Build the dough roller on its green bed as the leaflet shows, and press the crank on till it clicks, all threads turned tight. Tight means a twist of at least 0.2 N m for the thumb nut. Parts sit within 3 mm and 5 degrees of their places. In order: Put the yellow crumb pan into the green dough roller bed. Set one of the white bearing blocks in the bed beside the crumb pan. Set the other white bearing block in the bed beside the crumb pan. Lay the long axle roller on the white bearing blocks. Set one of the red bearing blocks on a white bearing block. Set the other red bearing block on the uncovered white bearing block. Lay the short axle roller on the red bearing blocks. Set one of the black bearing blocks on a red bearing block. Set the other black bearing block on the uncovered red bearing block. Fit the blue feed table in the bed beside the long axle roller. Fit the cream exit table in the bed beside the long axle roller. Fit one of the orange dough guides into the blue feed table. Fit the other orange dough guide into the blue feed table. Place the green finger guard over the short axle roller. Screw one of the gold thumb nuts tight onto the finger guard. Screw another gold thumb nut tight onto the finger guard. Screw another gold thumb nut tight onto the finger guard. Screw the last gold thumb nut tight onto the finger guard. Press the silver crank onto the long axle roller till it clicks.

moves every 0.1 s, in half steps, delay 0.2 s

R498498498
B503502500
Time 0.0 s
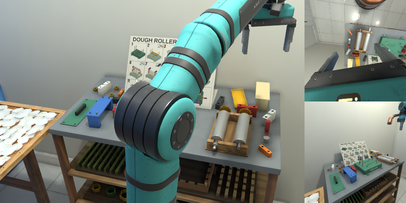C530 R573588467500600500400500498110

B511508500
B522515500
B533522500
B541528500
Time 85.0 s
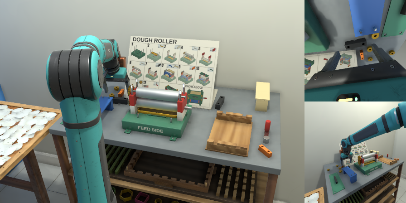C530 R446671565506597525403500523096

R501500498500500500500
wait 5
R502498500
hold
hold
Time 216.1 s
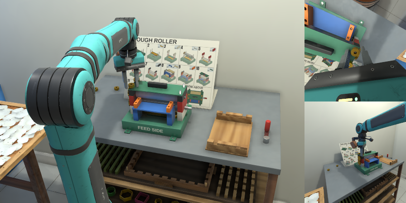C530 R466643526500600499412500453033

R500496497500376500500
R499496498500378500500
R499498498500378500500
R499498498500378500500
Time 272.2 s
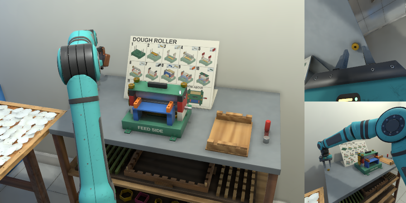C530 R413675601500600500416500555041

R502532499
R502536499500502500500
R501532497
R501522497
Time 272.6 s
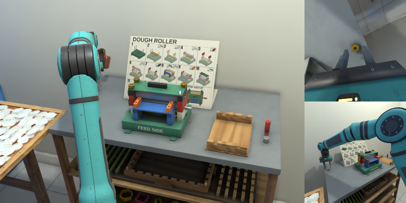C530 R413679601500600500417500556041

hold
hold
R502498499
R502498499500500500472
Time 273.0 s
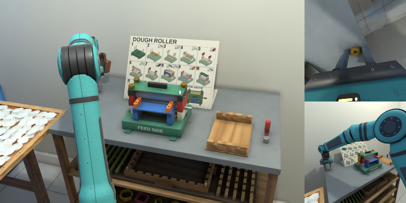C530 R413683601500600500417500556041

hold
hold
hold
hold
hold
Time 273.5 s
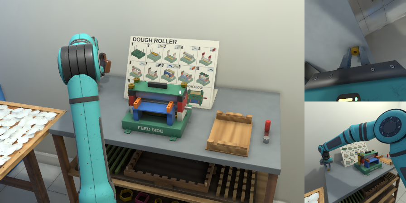C530 R413683601500600500417500556024

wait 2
R501480497
R504458495501496502500
R518428483501486502500
R535408469500472500500
R554402451500462500500
R568408438500454500500
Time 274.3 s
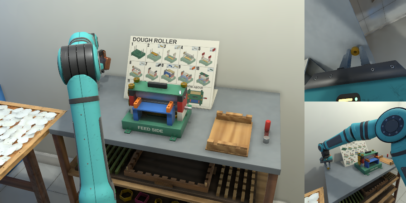C530 R415673598500600500413500549024

R579420429500448500500
R581428426500444500500
R581434429500440500500
R580438430500438500500
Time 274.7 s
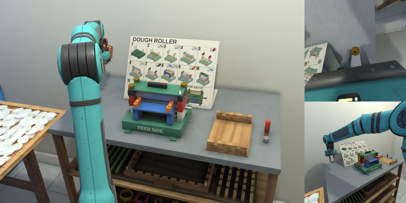C530 R427659588499600500403499523024

R580440430500436498500
R579440431500436498500
R578442433500434498500
R577444433500434500500
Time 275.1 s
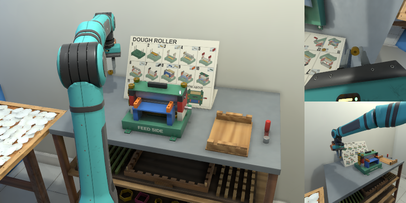C530 R442648575500600500401500483024

R576450431498434499500
R577454430498432499500
R579456428498432499500
R579458427500432500500
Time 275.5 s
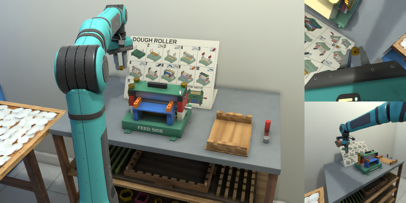C530 R457638563499600500417500444024

R581462425500434500500
R581466422499434498500
R581470423499434498500
R583472421499434498500
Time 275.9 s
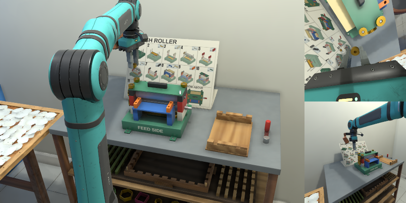C530 R472631549499600500449500414024

R585478420500436500500
R587480417499438498500
R588486415500440498500
R591492413500442498500
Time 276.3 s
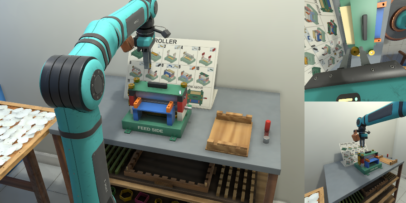C530 R487626534499600500489500401024

R592506414498446498500
R590518416498452498500
R573540431498460498500
R551552449500470500500
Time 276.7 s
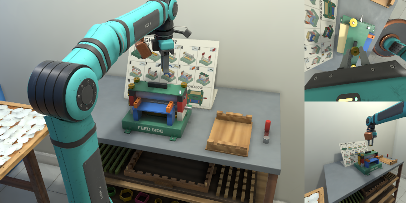C530 R504626519500600500526500403024

R528552472498480499500
R512540488
R502522496
hold
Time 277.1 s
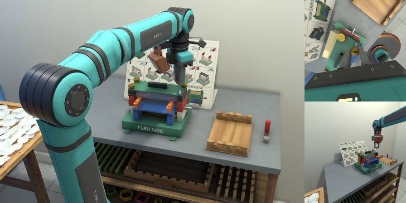C530 R514636510500600499544499410024

hold
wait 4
R496498498
hold
hold
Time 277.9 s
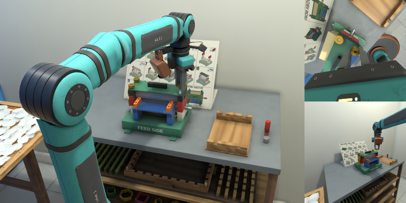C530 R514637510500600499544499410024

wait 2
R497502496503500499500
R497506496
R497508496
R498508499
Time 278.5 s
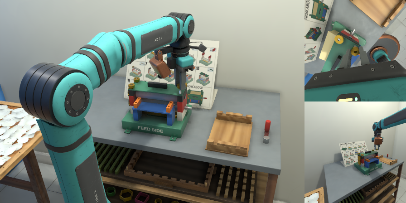C530 R513638510500600500544500410024

R498508499
R498508499
R499508497
R499508497
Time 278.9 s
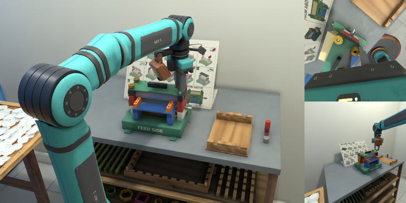C530 R513640510500600500544500410024

R499508497
R498506499
R498504499
hold
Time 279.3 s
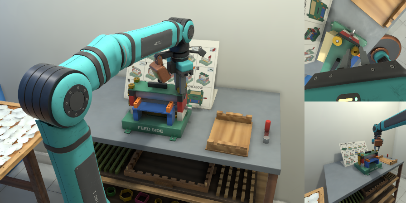C530 R513642510500600500544500410024

hold
R498502499502542501500
R498502499502586501500
R498502499500614500500
R498502500500620500500
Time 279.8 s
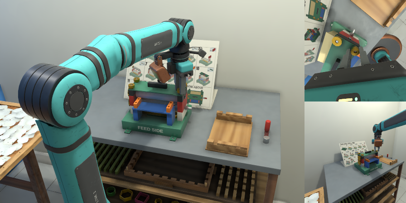C530 R513642510500600500530500405024

R500502500502620500500
R500502500502620500500
R500502500500620500500
R500502500500620500500
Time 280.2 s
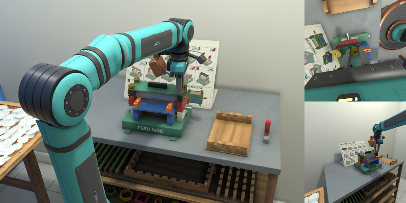C530 R513642510500600500456500410024

R500502500501620499500
R501502498501620498500
R501502498501620498500
R500502498500622500500
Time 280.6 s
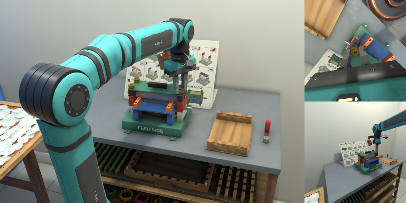C530 R513642510500600500406500467024

R502502498500622500500
R502502498500620498500
R501502497499620498500
R501502497500620500500
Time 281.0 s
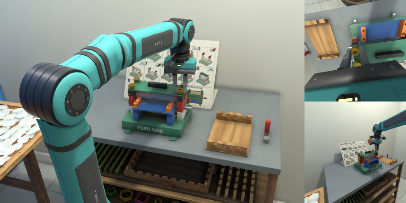C530 R514642510500600499409500543024

R500502497500622500500
R501502496498622499500
R500502496500620500500
R499502496500620500500
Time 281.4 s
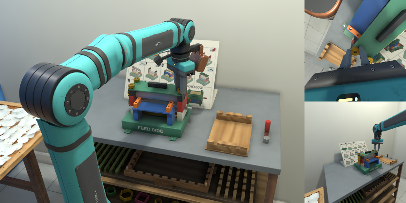C530 R514642510499600500465500594024

R498502496498620500500
R500502496498620500500
R499502496498620501500
R498502497500622500500
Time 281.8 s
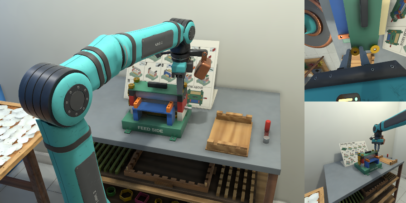C530 R514642510499600500540500592024

R497502497500622500500
R498502496499620502500
R497502496499620502500
R497502497499614502500
